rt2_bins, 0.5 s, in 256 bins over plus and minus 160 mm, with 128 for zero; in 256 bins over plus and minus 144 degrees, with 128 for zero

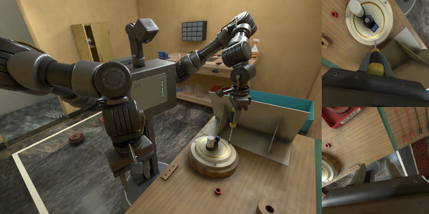R 490 -271 246, 1 0 -100, 0 -100 0, 56. L 470 234 227, -1 0 -100, -72 69 1, 29. Base. Camera 783 -356 634, -74 47 -48, 57 82 -7

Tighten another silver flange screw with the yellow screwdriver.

0 128 128 128 128 128 128 126 124 128 130 128 128 182 255 128 128 128
